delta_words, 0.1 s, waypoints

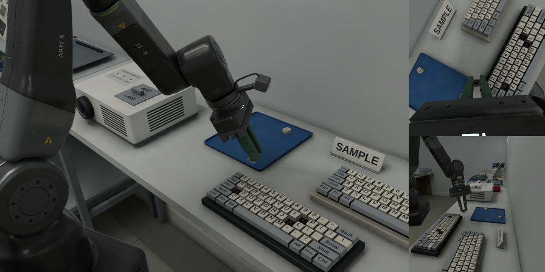R 54 493 731, 38 92 -4, -27 6 -96, 14. Camera 573, -5 52 85, 99 10 0

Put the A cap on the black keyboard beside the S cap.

R left 10 down 1 near 16 tipnear 3 cw 9 tipright 2 close 14
